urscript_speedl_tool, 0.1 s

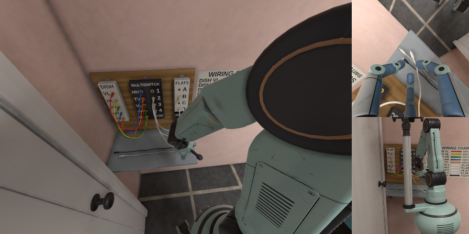R 53 564 339, 17 93 32, -93 25 -25, 27, tips 0 -22 147, 19 11 146, -18 11 146. Base. Head -25 43. Camera 1544, 0 69 73, 100 0 0

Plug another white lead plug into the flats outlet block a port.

speedl(in_tool([-0.019, -0.012, 0.218, 0.15, 0.44, 0.41]), a=5)
rq_move(206)
set_thumb([0.000, 0.000, 0.000])
set_index([0.000, 0.000, 0.000])
set_middle([0.000, 0.000, 0.000])
set_base([0.000, 0.000, 0.00])
set_head([0.00, 0.00])
